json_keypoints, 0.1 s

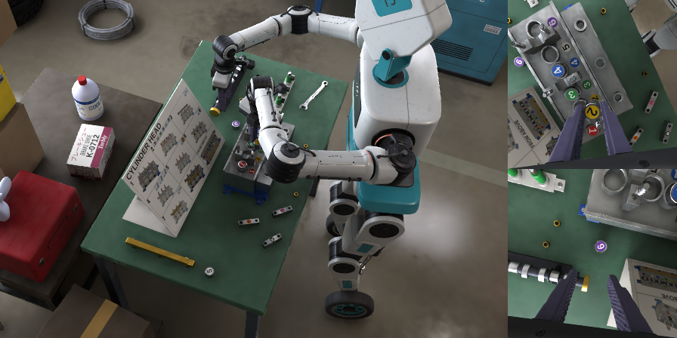R 550 -181 922, 0 0 -100, 18 98 0, 50. L 419 31 989, -1 0 -100, -82 58 1, 26. Base. Camera 401 1168 2517, 1 -56 -83, -100 -8 4
{"right": {"points": [550.4, -180.9, 1042.3, 543.5, -215.7, 922.5, 556.1, -147.0, 922.1]}, "left": {"points": [420.5, 30.8, 1108.9, 400.2, 44.1, 989.2, 438.0, 17.5, 988.7]}, "base": [0.0, 0.0, 0.000]}

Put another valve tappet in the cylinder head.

{"right": {"points": [550.4, -180.9, 1042.6, 543.5, -215.7, 922.7, 556.1, -147.0, 922.4]}, "left": {"points": [444.1, 29.4, 1097.3, 434.8, 32.3, 977.3, 453.7, 25.1, 977.4]}, "base": [0.0, 0.0, 0.001]}
